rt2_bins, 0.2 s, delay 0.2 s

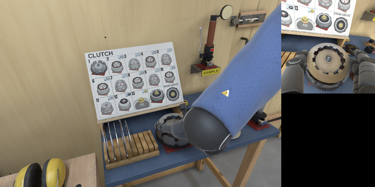R 846 -79 104, 83 -23 -51, -22 -97 8, 140, tips 0 -76 183, 15 91 178, -15 83 182. Base. Camera 438 233 535, 80 -33 -50, -41 -91 -6

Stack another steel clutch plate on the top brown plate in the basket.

0 128 128 128 128 128 128 8 128 128 128 128 128 128 128 128 128 128 128 128
